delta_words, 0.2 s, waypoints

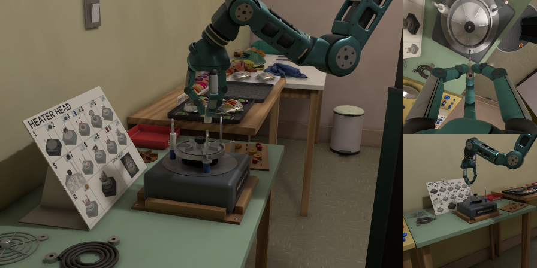R 18 266 1042, 0 100 0, 95 0 -30, 9, tips 0 -12 152, 11 6 152, -13 7 152. Base. Camera 517, 0 30 95, 100 -1 0

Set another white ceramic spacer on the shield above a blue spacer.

R left 1 down 9 away 3 close 9t500510495i487494493m514492492 B500500500
